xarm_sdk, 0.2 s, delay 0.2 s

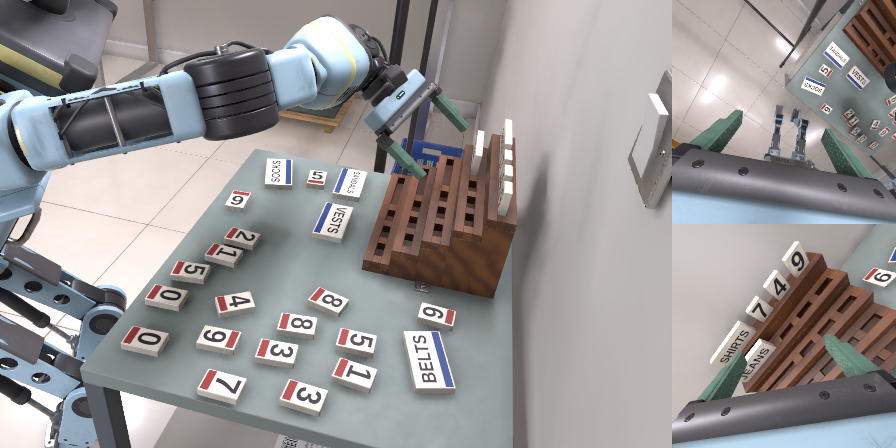R 735 -170 162, 67 -47 -58, -74 -52 -44, 109. L 474 154 384, 0 0 -100, 0 -100 0, 110. Base. Camera 356 -959 594, 22 79 -58, 97 -21 8
right.set_servo_cartesian([734.5, -169.8, 162.1, -142.7, -43.7, -82.8])
right.set_gripper_position(841)
left.set_servo_cartesian([474.4, 153.8, 383.9, 179.9, 0.0, 0.1])
left.set_gripper_position(850)
base.move(0.0, 0.0, 0.0)

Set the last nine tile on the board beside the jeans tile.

right.set_servo_cartesian([691.8, -248.0, 152.7, -141.0, -14.0, -117.1])
left.set_servo_cartesian([474.4, 154.1, 384.0, 180.0, 0.0, 0.1])
base.move(-0.1, -0.1, 0.0)
